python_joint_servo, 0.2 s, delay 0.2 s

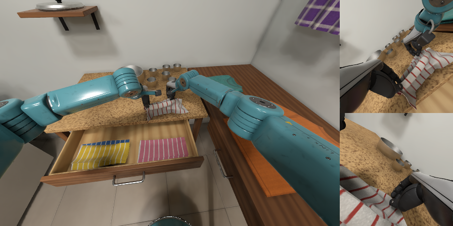R joints 89 -1 -80 33 69 -39 12, 745 -2 796, 8 12 -99, 90 41 12, 5, tips 14 38 124, 21 57 126, 4 58 125. L joints 89 31 -79 100 43 -82 77, 611 108 857, 2 -8 -100, -99 -13 -1, 0, tips 17 -43 122, 20 -57 125, 3 -54 123. Torso joints 193. Base. Head 0 47. Camera 198 0 1245, 68 0 -73, 0 -100 0
right.servo_j([1.548, -0.013, -1.388, 0.568, 1.212, -0.682, 0.207])
right.gripper.move(0.005)
right.move_thumb(0.014, 0.038, 0.124)
right.move_index(0.021, 0.057, 0.126)
right.move_middle(0.004, 0.058, 0.125)
left.servo_j([1.553, 0.538, -1.373, 1.749, 0.751, -1.428, 1.345])
left.gripper.move(0.000)
left.move_thumb(0.017, -0.043, 0.122)
left.move_index(0.020, -0.057, 0.125)
left.move_middle(0.003, -0.054, 0.123)
torso.move(0.193)
base.move(0.000, 0.000, 0.000)
head.move(0.000, 0.819)

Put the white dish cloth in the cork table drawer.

right.servo_j([1.641, 0.107, -1.416, 0.837, 1.127, -0.778, 0.405])
right.move_thumb(0.013, 0.037, 0.124)
left.servo_j([1.646, 0.553, -1.321, 1.825, 0.812, -1.527, 1.348])
left.move_thumb(0.020, -0.067, 0.109)
left.move_index(0.020, -0.036, 0.115)
left.move_middle(0.004, -0.047, 0.120)
torso.move(0.156)
head.move(0.000, 0.822)
